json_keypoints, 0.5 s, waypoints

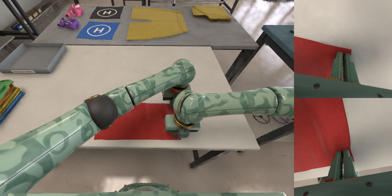R 345 -119 14, 1 0 -100, 0 -100 0, 5. L 480 -121 14, 0 -1 -100, 2 -100 1, 4. Base. Head 0 54. Camera 159 0 515, 59 0 -81, 0 -100 0
{"right": {"points": [344.0, -119.4, 134.1, 344.8, -106.5, 14.2, 344.9, -131.1, 14.1]}, "left": {"points": [480.0, -120.0, 134.0, 479.9, -133.6, 14.1, 479.5, -109.2, 13.8]}, "base": [0.0, 0.0, 0.000], "head": [-0.002, 0.943]}

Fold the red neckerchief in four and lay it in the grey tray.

{"right": {"points": [344.2, -117.8, 160.7, 345.0, -97.3, 40.8, 345.2, -137.2, 40.7]}, "left": {"points": [479.3, -118.5, 160.8, 479.3, -137.9, 40.8, 478.6, -98.5, 40.9]}, "base": [-0.1, 0.0, 0.000]}
